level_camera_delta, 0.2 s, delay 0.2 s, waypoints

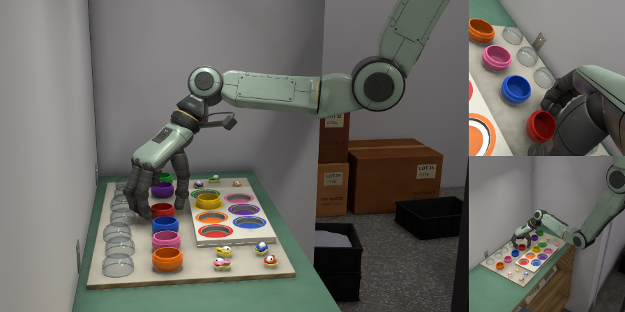R -144 425 1136, 0 100 0, -80 0 -59, 59, tips 19 17 149, 31 95 150, 8 95 150, -13 48 80. Base. Camera 464, 0 27 96, 100 -1 0

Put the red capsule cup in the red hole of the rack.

R500500500500500501491t500505500i500495500m500495500r500500499 B500500500
